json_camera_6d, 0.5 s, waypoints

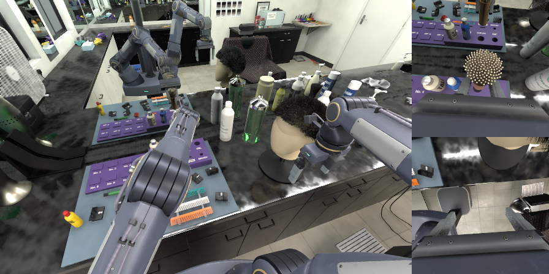R 316 112 528, 0 74 67, 96 -20 21, 110. L -110 -48 803, -21 7 98, 96 -19 22, 34. Base. Camera 682, 0 -74 -68
{"right": {"position": [0.316, 0.112, 0.528], "rotation": [-0.292, -0.644, 0.707, 0.956, -0.198, 0.214], "gripper": 0.110}, "left": {"position": [-0.110, -0.048, 0.803], "rotation": [-0.201, -0.979, 0.026, 0.957, -0.191, 0.216], "gripper": 0.034}, "base": [0.000, 0.000, 0.000]}

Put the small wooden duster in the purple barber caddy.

{"right": {"position": [0.315, 0.112, 0.527], "rotation": [-0.292, -0.644, 0.707, 0.956, -0.199, 0.214], "gripper": 0.110}, "left": {"position": [-0.111, -0.014, 0.834], "rotation": [-0.213, -0.977, 0.025, 0.956, -0.203, 0.214], "gripper": 0.030}, "base": [0.000, 0.000, 0.000]}
